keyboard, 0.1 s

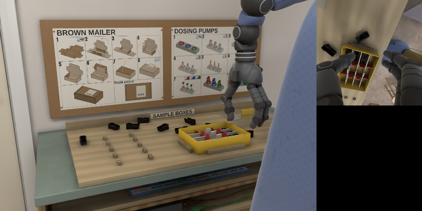R 265 268 881, 2 100 -2, 58 -3 -82, 77, tips 0 -51 177, 15 48 177, -15 48 178. Base. Camera 364, 0 25 97, 100 1 0

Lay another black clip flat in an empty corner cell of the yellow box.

> d6 w1 q3
